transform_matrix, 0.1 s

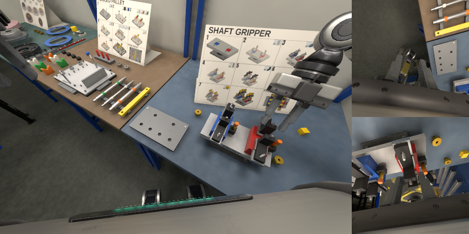R 263 -293 148, -40 29 -87, -59 -81 0, 34. L 345 285 282, 0 0 -100, 42 -91 0, 34. Base. Head -6 54. Camera 112 -7 426, 58 -6 -81, -10 -100 0
right matrix: 0.698 -0.591 -0.404 0.263 -0.514 -0.807 0.292 -0.293 -0.499 0.004 -0.867 0.148; gripper: 0.034
left matrix: 0.909 0.417 0.003 0.345 0.417 -0.909 -0.004 0.285 0.001 0.005 -1.000 0.282; gripper: 0.034
base: 0.000 0.000 0.000
head: -0.100 0.949

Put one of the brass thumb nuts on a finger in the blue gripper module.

right matrix: 0.755 -0.562 -0.339 0.282 -0.504 -0.827 0.248 -0.295 -0.420 -0.017 -0.907 0.181
head: -0.100 0.946
